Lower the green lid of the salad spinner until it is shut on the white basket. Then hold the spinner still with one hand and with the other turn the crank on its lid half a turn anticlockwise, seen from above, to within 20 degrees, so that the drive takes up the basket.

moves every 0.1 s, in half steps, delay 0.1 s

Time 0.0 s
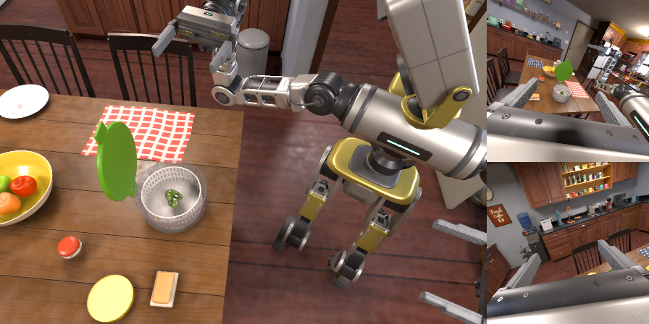C555 R472592369464507407407501536110e492660428 L575616286410507543542488590110e654676278

hold
R500506500 L500506500
R500518500e500518500 L500518500e500518500
R500534500e500534500 L500534500e500536500
R500548500e501548498 L500546500e501546503
R500550500e503550497 L500550500e503548503
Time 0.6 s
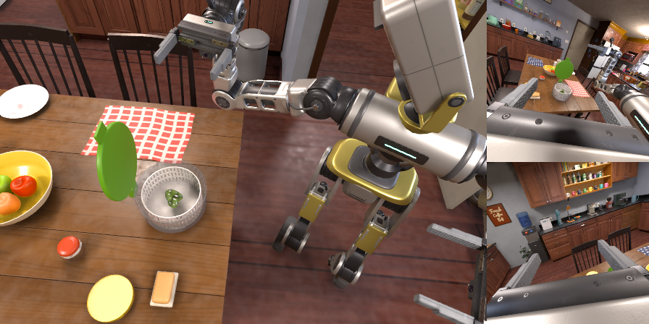C555 R472598369464507407407501536110e492665427 L575621286410507543542488590110e654680278

R500546500e501546498 L500546500e501544503
R500538500e500538500 L500540500e500540500
R500534500e499532502 L500534500e499534497
R500522500e496522505 L500522500e497526492
R500508500
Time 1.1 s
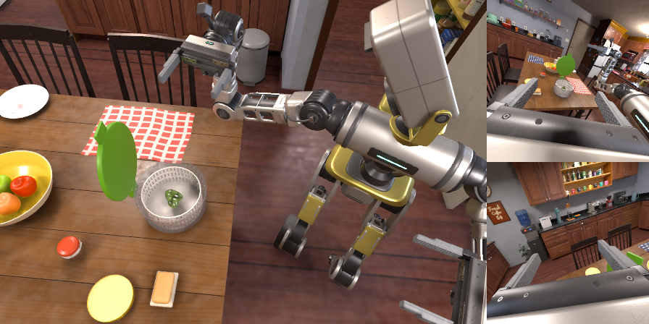C555 R472610369464507407407501536110e493677427 L575633286410507543542488590110e655692279

hold
hold
hold
L500502500
R498502499501502498470
R492504499502504496500
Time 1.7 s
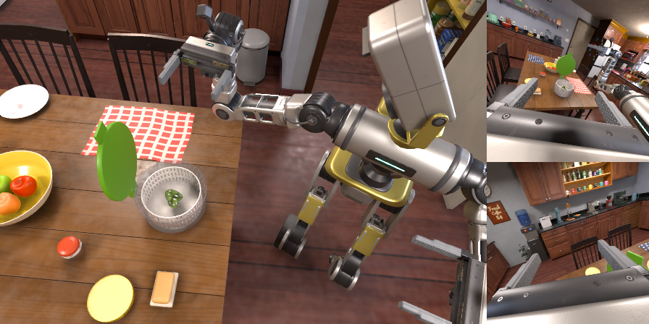C555 R472610369464507407407501536110e492678427 L575633286410507543542488590110e654693278

R484508498504510495500
R473514497508516492500
R465518496510522487500
R458522496511526485500
R456524497511530483500
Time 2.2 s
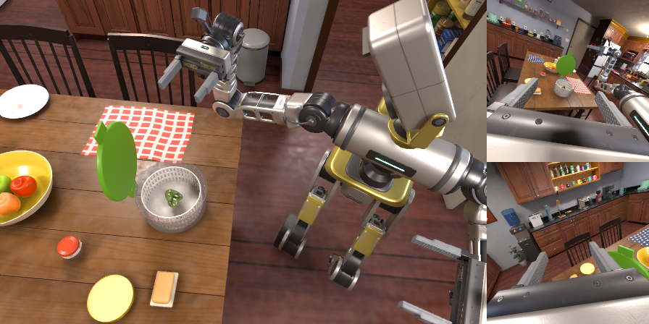C555 R466613369454515413412505547080e492676429 L575633286410507543542488590110e654693278

R454524496511530483500
R454524496511530483500
R454526496511530483500
R456524497511530483500
R457524500511530483500
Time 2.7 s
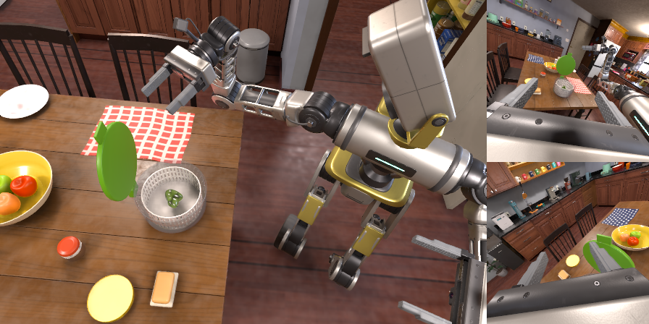C555 R454620367435533431430512571080e492669432 L575633286410507543542488590110e654693278

R457524500511530483500
R458524498511530483500
R458524498511530483500
R460522498511530483500
R460522498511528483500
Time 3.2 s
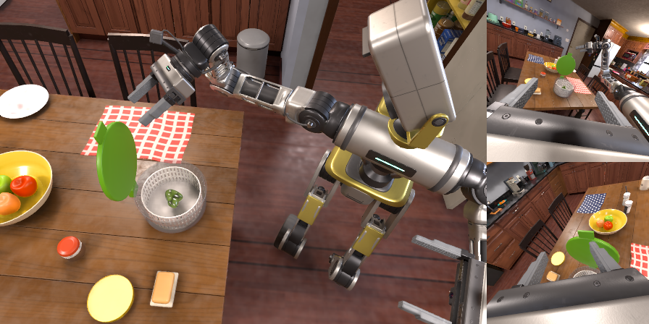C555 R442626367426551456456512589080e490656434 L575633286410507543542488590110e654693278

R460524498511528483500
R460524498513530484500
R461522499513530484500
R464520498511528483500
R468520498509524484500
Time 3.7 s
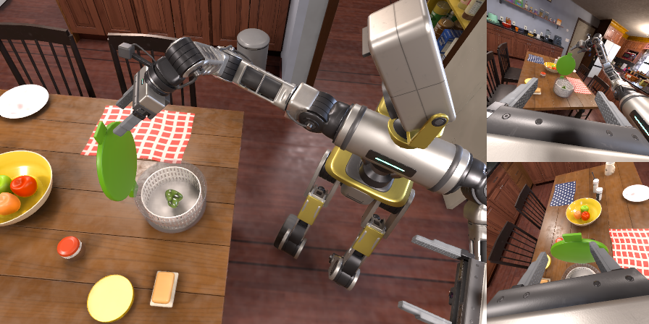C555 R430633367427566484484506599080e490639430 L575633286410507543542488590110e654693278

R474516500507520488500
R481510499506514492500
R489506500504508495500
R496504500501504498500
hold
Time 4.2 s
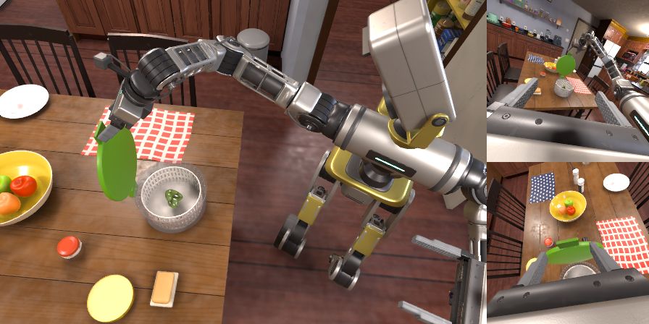C555 R424636366433574501502500600080e490628424 L575633286410507543542488590110e654693278

hold
R491508501
R480520501
R469532502
R465536501
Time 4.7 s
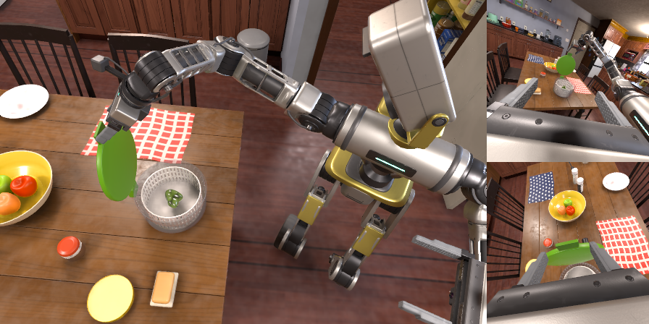C555 R422639367433575501502500600080e489629423 L575633286410507543542488590110e654693278

R470532500502502501500e494514493
R478524502
hold
R497502501
L500500500
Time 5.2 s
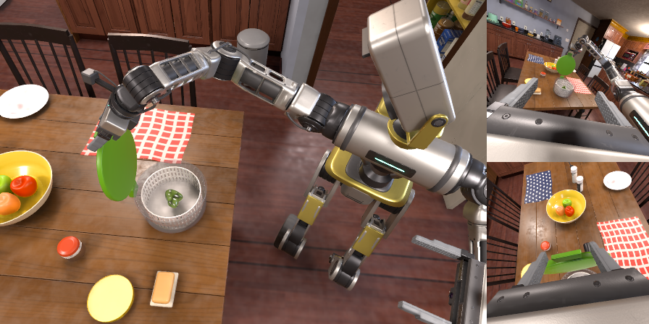C555 R415646367433574502503500600080e488631422 L575633286410507543542488590110e654693278

hold
R500500500500500500466 L497502501500500500465
L494506504
L489512506503498499500
L478520511504498495500
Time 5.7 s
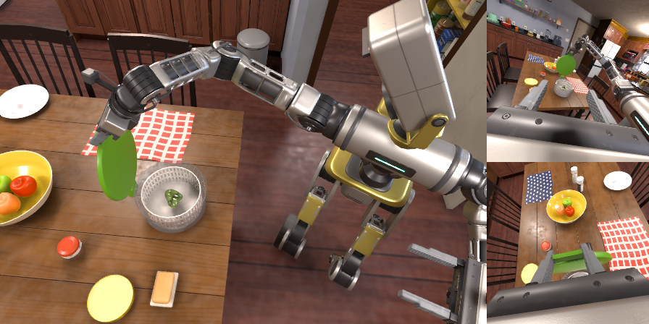C555 R415646367433574502503500600050e488631422 L574634286410507543542487590075e654694278

L469530517504498495500
L459540522507496494500
R504500502 L453546526508496492500
R515500500 L448550526508496492500
R533500499 L445552527509494493500
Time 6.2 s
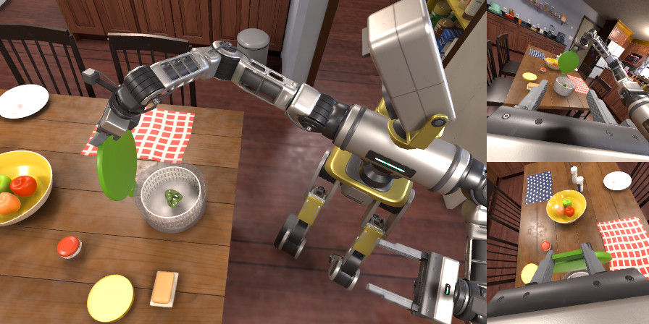C555 R416646367433574502503500600050e488631422 L563644292409510541538480590075e652698281

R556502500500498500500 L447552530509494493500
R577508497 L447552528508496490500e475524524
R592518497499500497500 L445552527508496490500
R601528496499500493500 L445554529508494492500
R603540497498500488500 L445554527509494493500
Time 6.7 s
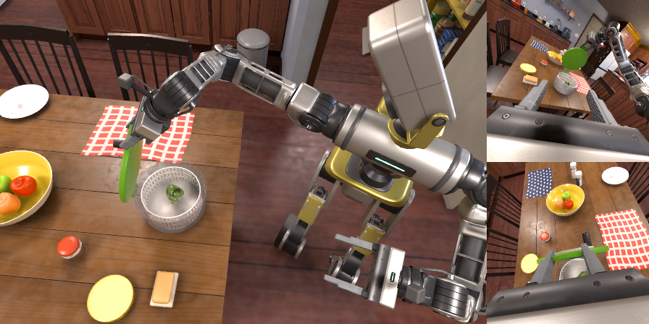C555 R435648366432574502502500600050e489637428 L548659300408514538532469590075e646705287

R601550496499500487500 L445552527510496491500
R594560498498500484500 L445552529508496490500
R590570498499500482500 L447552530508494492500
R583578498499500482500 L447554528509494493500
R577586497499500480500 L445554527510494491500
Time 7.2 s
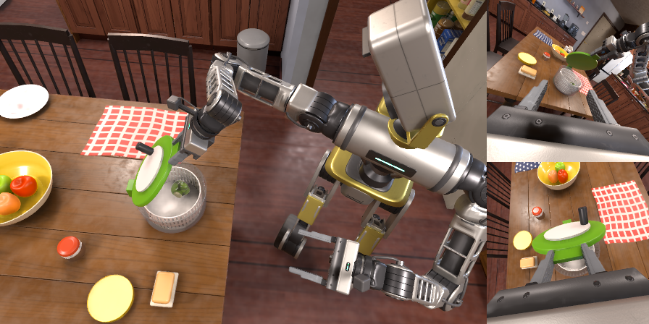C555 R461664365441581502503500600050e489646431 L532674308408517534525460588075e639710295

R566592497498500480500 L445552527508496490500
R557598498499500480500 L447552528508496492500
R548602498499500480500 L445554527508494492500
R539604499499500482500e510534513 L445554527508494492500
R527598498498500484500 L447550528509496493500
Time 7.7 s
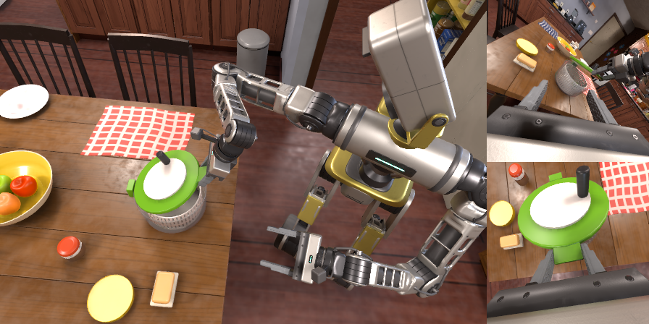C555 R477690365455589501503500600050e490656433 L517688315408522532518451585075e630714303

R518586499499500487506 L453548526509496493500
R509566499500500489500 L459542522508496492500
R504546500499500491500 L467534517505496493500
R503532499 L478524512
R503524499 L485514509503498499500
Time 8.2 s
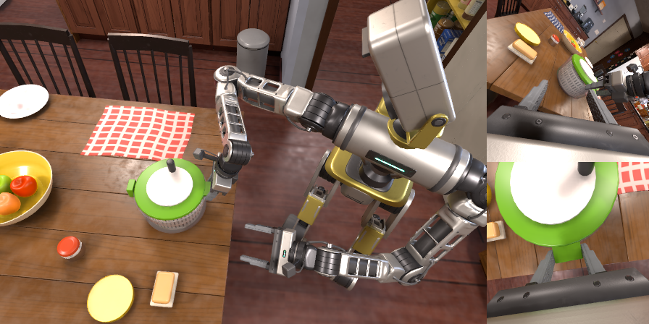C555 R480709365464593501503500600050e492661436 L505700322408526530512444582075e622715311

R503516499 L492508503
R500512500500500496500
hold
hold
hold
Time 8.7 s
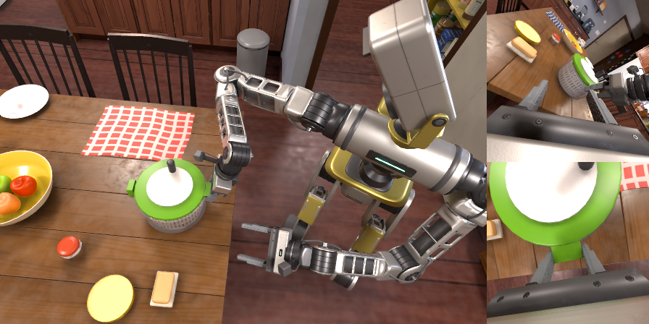C555 R480711365464593501503500600050e492662436 L504701323408525530511443582075e621715312

hold
R504506495501500498490
R508504490
R517502481
R524500473
R529500467
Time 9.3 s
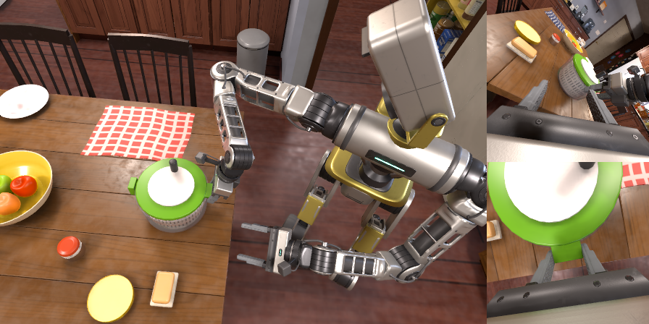C555 R482711364464593504506498600050e490656433 L504701323408526530511443582075e621715312

R529498467
R523498471
R518496477
R513496484
hold
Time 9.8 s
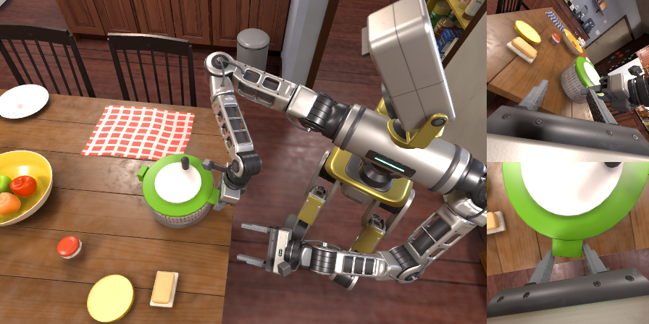C555 R487711358465594503506499600053e486641424 L504701323408526530511443582075e621715312

hold
hold
R500496494
R499496497
R496498500
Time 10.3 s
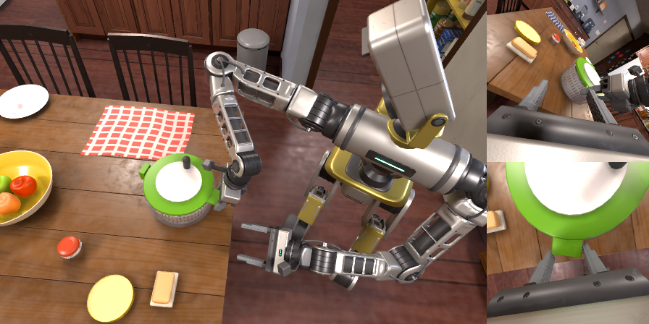C555 R487711358465594502505499600053e486641424 L504701322408526530511443582075e621715312

R497498501
R497498503
R497498503
hold
hold
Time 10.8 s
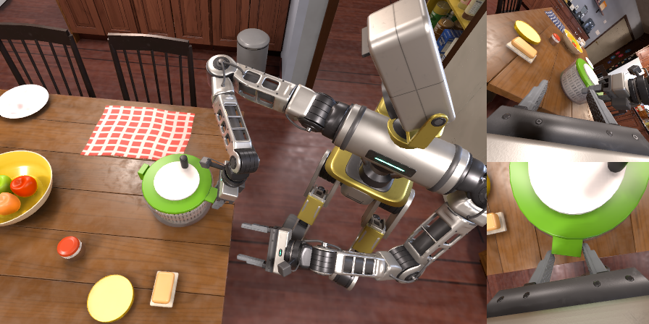C555 R485711360465594501504500600053e487646428 L504701322408526530511443582075e621715312

hold
R501498498500496500519
hold
hold
hold
R501492498
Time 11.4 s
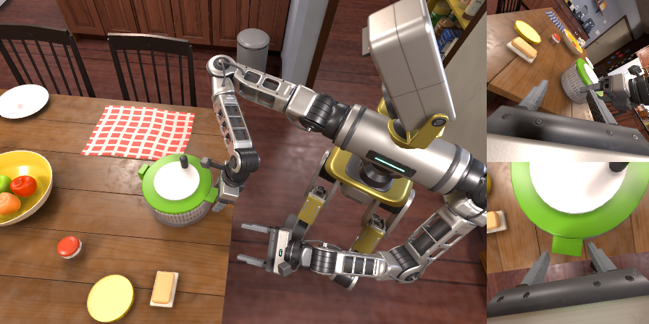C555 R485711360465594501503500600072e488647428 L504701322408526530511443582075e621715312

R503480499499496502500
R503460503498490504500
R501440507498486506500
R484426517497480507500
R461424531497476507500e532604533
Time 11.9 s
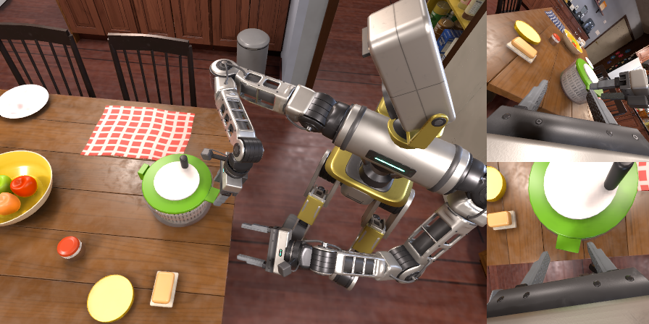C555 R486700360462592496494502600072e489653432 L504701322408525530511443582075e621715312

R439436542495476507500e540594534
R425456551497476507500e545568538
R415472554496474509500e547544543
R410482556495472511500e547534539
R408490555495472511500e541532528
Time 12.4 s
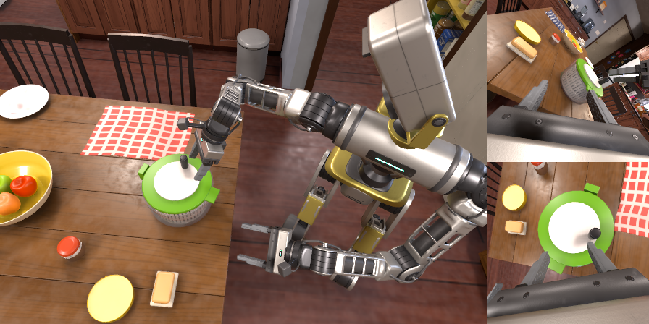C555 R467686373459589481469506595072e500675442 L504701322408526530511443582075e621715312

R409496553495472511500
R409502553495472511500
R409510553495472511500
R411518552495470511500
R416528552495470511500
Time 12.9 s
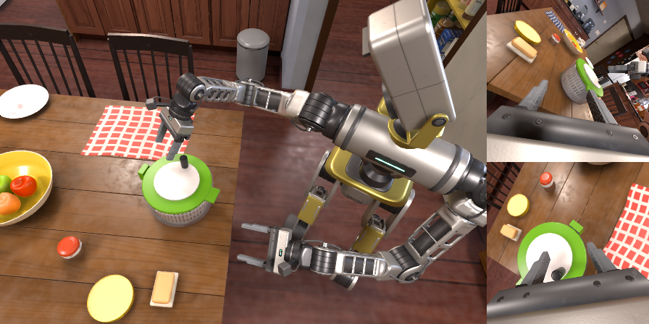C555 R443687387459584466444506583072e508682446 L504701322408526530511443582075e621715312

R425544551494470510500
R435562547494468510500
R453578541495468513500
R472590532495468513500
R491592522495468511500
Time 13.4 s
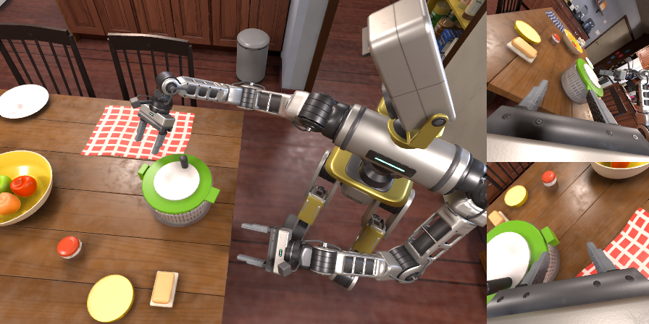C555 R426703400464578449421504562072e510686446 L504701322408526530511443582075e621715312

R504584512496472509500
R511566505495478507500
R510546502498484506500
R506526500498490504500
hold
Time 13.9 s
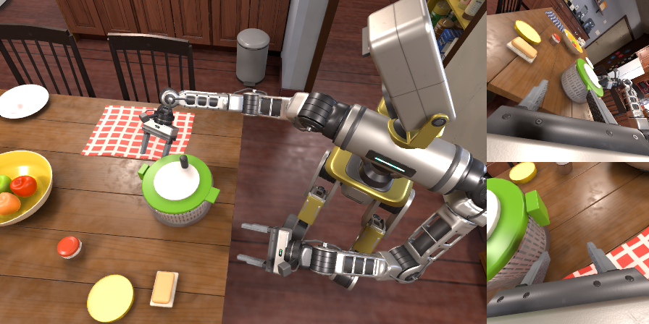C555 R427721402471573439410500543072e514693444 L504701322408526530511443582075e621715312

R502502501
hold
hold
R502500494
R510500487
R514500482
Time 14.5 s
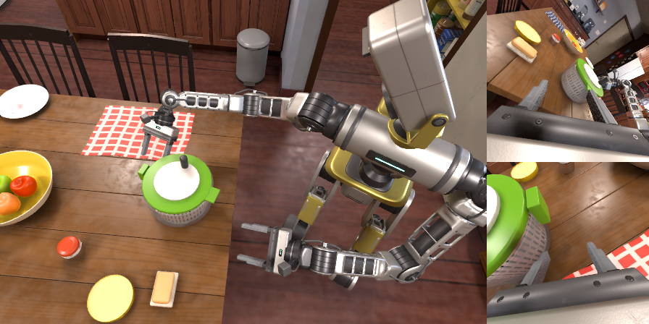C555 R428722402471573438409500542072e514693444 L504701322408526530511443582075e621715312

R515500480
R515500478
R518500473
R523500466
R523500471
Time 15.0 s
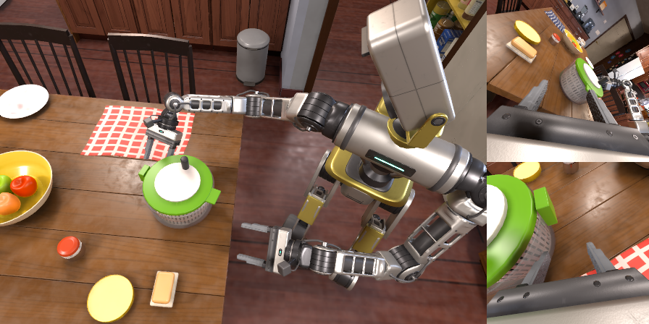C555 R431722397471573439410500543070e517695445 L504701323408526530511443582075e621715312

R520500473
R516500476
R512500481
hold
hold
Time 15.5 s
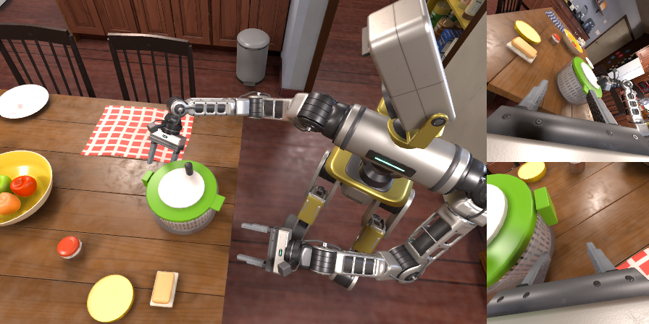C555 R435722393470573439410499543070e519696445 L504701323408526530511443582075e621715312

hold
hold
hold
hold
hold
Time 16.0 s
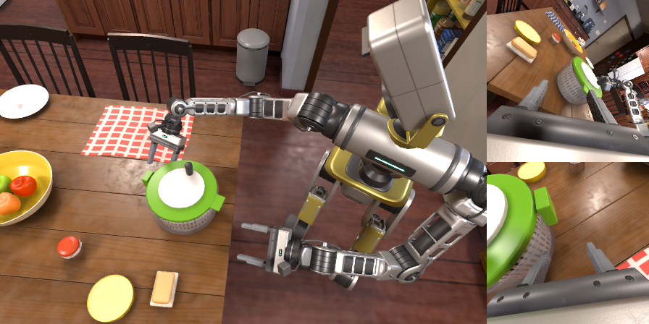C555 R435722393470573439410499543070e519696445 L504701323408526530511443582075e621715312

hold
R500494500498500499495 L498500504496502498500
R496486509498502499500 L498500510492504499500
R492464520500504500500 L496502520487506499500
R491446527500506500500 L492504529484508498500
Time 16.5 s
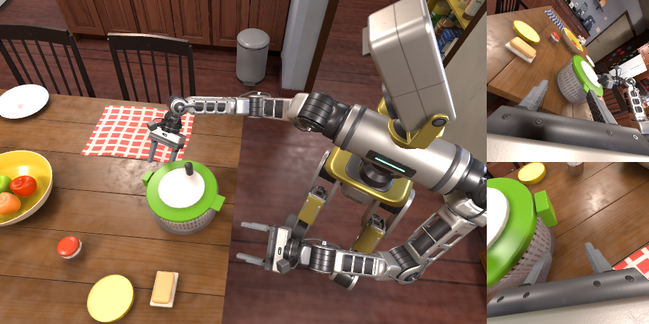C555 R434719394470573439410500544065e519696445 L504701324409527531512447584075e620714312

R499426519500508500500 L490504535477510497500
R511414509500510500500 L488504538473512497500
R534420497500510500500 L487504542472514495500
R557436482500510500500 L489504543472514495500
R573452474499510497500 L489504543471514497500
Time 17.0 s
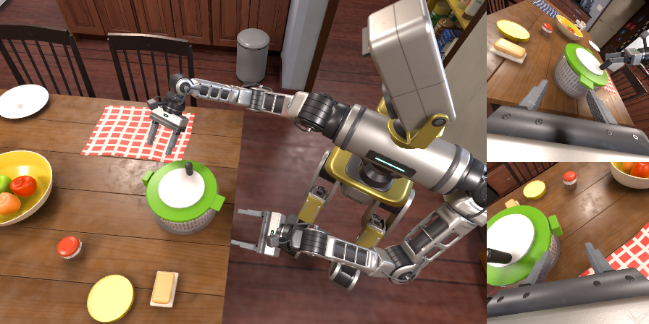C555 R439699397464573442414499552065e518691449 L500703335414538533521467592075e615711311

R579464470498510499500 L489504543471514497500
R583474467500510500500 L487504542473512497500
R583480467500510500500 L488504540473512497500e469468485
R575486470501508498500 L491504537476512496500e470460473
R563490474499506497500 L492504529482510497500e475462477
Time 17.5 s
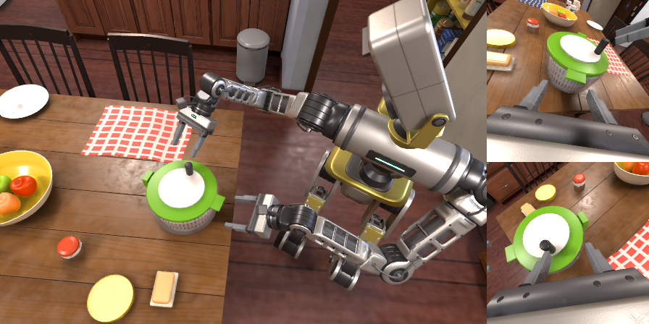C555 R461690388459573446420499560065e528695452 L497704346419549531532492595075e607704310

R545494480498504499500e515514495 L493502521488506497500e483474489
R529498486500502500500 L497502514492504499500e488486497
R516500493 L500500506494502500500e496496500
R505500498500500500500 L499500502
hold
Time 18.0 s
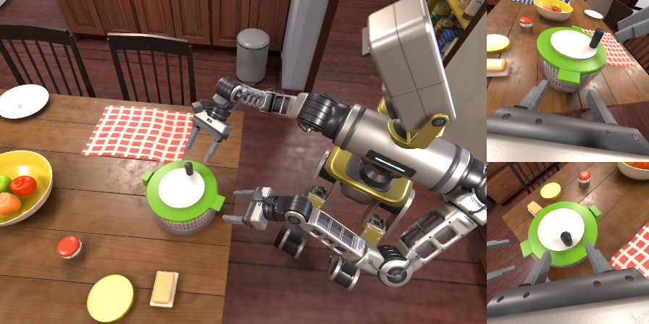C555 R470689385457573447422500563065e531697451 L496704350421553530536501593075e602698307

hold
hold
Le498482480
Le495464461
Le494454456
Le493450460
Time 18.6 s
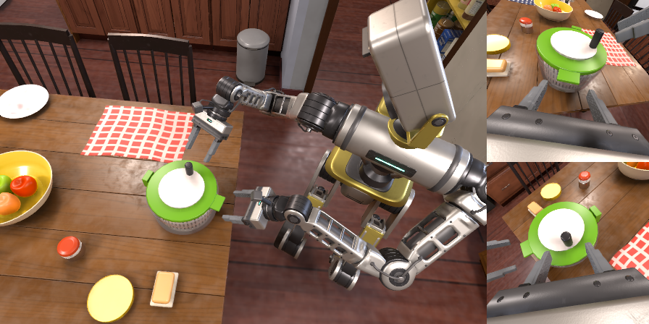C555 R470689385457573447422500563065e532698451 L496704350421553530536501593075e602694303

Le493450465
R498502499500500500491 L497502501e491456475
R496508494 L490506502e490474494
R490516487 L482512508500502500500
R484528481 L469522513
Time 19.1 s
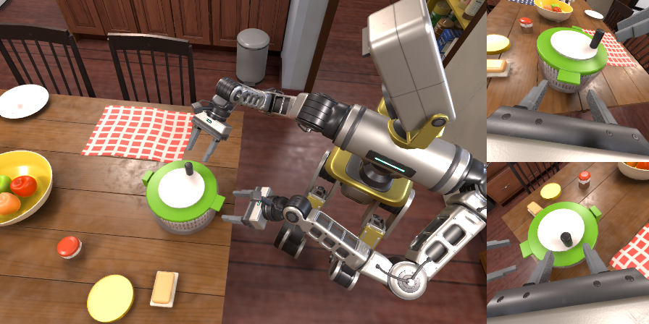C555 R469690384457573447422500563056e531698451 L495705351421553530536500593075e599683295

R482534475 L462526514
R482532475 L466522514
R482528480500502500500 L474518511
R487522484 L479514509
R492514488 L484510507502500501500
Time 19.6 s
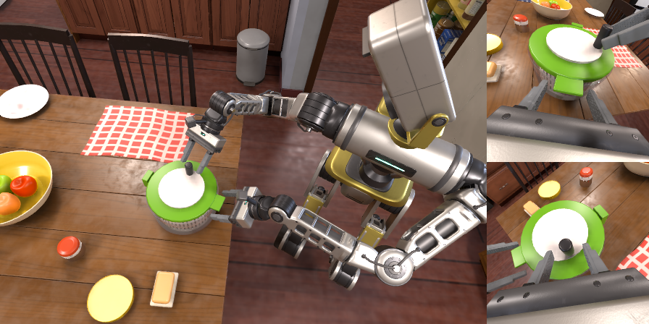C555 R465698378457573447422500563056e530698450 L486711354421553531536500593075e593683303

hold
hold
R500500500
hold
R500500500500500500465 L498500499500500500465
